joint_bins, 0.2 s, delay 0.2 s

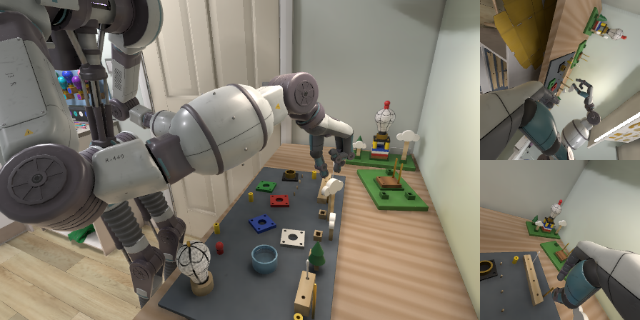R joints 42 31 -43 101 39 -63 10, 694 -62 117, 8 5 -100, 81 58 9, 9, tips 22 38 153, 23 78 155, 9 55 93. L joints -33 19 0 119 128 -44 40, 318 127 146, 30 -72 62, -69 29 66, 119, tips 21 14 152, 30 -130 154, 6 -130 154. Torso joints 563. Base. Camera 632 -689 415, -26 88 -40, 96 25 -7

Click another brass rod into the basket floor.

126 127 127 124 129 132 126 19 128 128 128 128 128 128 128 128 128 128 128 128 128 128 128 128 255 128 128 128 128 128 128 128 128 128 128 128 128 128
